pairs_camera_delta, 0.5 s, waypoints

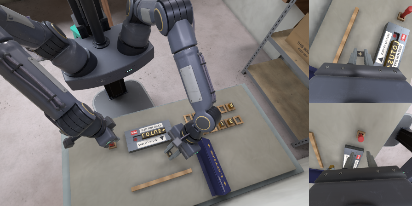R -154 118 630, 19 35 92, -61 -69 39, 36. L 58 193 642, -45 66 60, -54 -74 41, 20. Base. Camera 723, 0 -48 -88

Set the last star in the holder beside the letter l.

R: position x=-17 y=+2 z=+0 rotation rx=+2.7 ry=+14.9 rz=+16.0 | L: position x=-88 y=-60 z=-7 rotation rx=+0.0 ry=+6.0 rz=+10.3 grip=-20 | base forward=+0 left=+0 turn_left=+0.0
